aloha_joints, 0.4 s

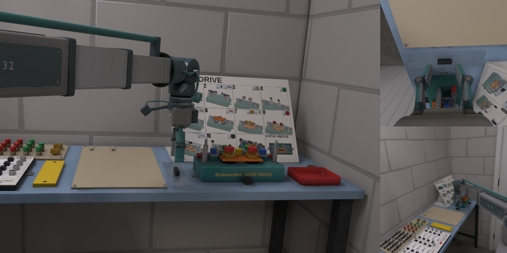R joints 41 88 138 138 0 -89 48, 601 -487 56, 0 0 -100, 100 1 0, 51. Torso joints 679. Base. Camera -416 -306 331, 96 -20 -19, -19 -98 6
[0.724, 1.544, 0.138, 0.138, 0.000, -1.545, 0.837, 0.53, 0.679, 0.000, 0.000, 0.000]

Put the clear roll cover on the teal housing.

[0.722, 1.525, 0.139, 0.139, 0.001, -1.526, 0.840, 0.53, 0.679, 0.000, 0.000, 0.000]
